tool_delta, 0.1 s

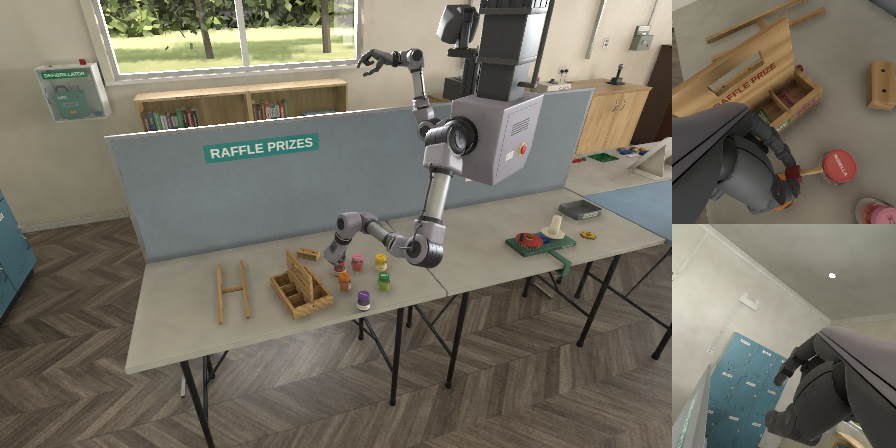R 109 260 1767, -78 61 -16, -63 -78 8, 15, tips 15 25 124, 22 68 126, 5 43 74, -11 40 66, -27 38 59. L -5 902 1249, 32 87 37, 88 -42 23, 4, tips 15 -33 124, 21 -59 125, 5 -45 63, -12 -43 56, -28 -40 51. Base. Camera 1789, -1 50 86, 100 2 0

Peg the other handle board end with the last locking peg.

R500500500500500500501t500500500i500500500m500500499r500500500l500500500 L441485493491503484496t502490497i499510497m500500500r500500500l500500500 B500500500
